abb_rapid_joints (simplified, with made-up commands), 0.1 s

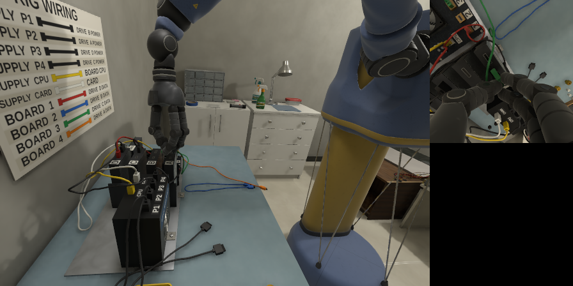R joints 137 43 97 93 59 25 73, 288 -984 990, 21 6 -98, 53 83 16, 0, tips 0 -10 176, 15 7 178, -15 4 178. Torso joints 685. Base. Camera 787 -902 1231, -91 9 -41, 7 100 7
MoveAbsJ [137.2,42.9,96.8,92.8,58.8,25.5,73.3], v10, fine, tool0;
g_MoveTo 0.0;
Set_thumb [0.0,-9.8,176.3];
Set_index [15.2,6.9,178.1];
Set_middle [-15.2,4.4,177.6];
Set_torso [684.6];
Set_base [0.0,0.0,0.0];

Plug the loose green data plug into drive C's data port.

MoveAbsJ [139.9,44.5,95.7,92.3,61.0,25.2,72.5], v150, fine, tool0;
Set_thumb [0.0,-0.7,172.4];
Set_index [15.2,-1.0,175.1];
Set_middle [-15.2,-1.3,175.4];
Set_base [-0.1,-0.1,-0.1];
